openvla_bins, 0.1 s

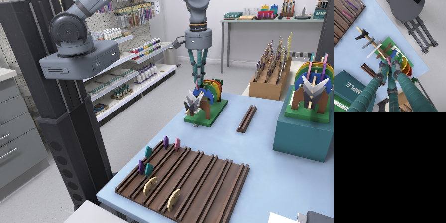R 129 -126 945, 8 87 48, -86 -19 48, 11. Base. Camera 1342, -9 -86 -49

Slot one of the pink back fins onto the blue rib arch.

129 128 128 128 128 128 0 128 128 128
